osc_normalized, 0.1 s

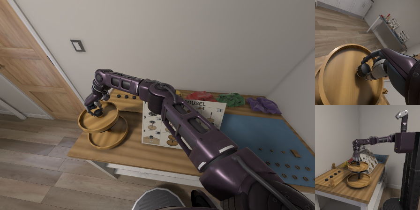R 551 175 220, 0 0 -100, 1 100 0, 8, tips -1 25 105, 28 54 106, 5 37 59, -8 35 52, -18 34 47. Base. Head -16 46. Camera 130 -23 630, 67 -19 -72, -28 -96 0

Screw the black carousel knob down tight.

[0.000, 0.000, 0.000, 0.000, 0.000, 0.000, 1.00, 0.015, -0.002, -0.004, 0.000, 0.000, 0.000, 0.000, 0.000, 0.000, 0.000, 0.000, 0.000, 0.000, 0.000, 0.000, 0.000, 0.000, 0.000, 0.000, 0.000]
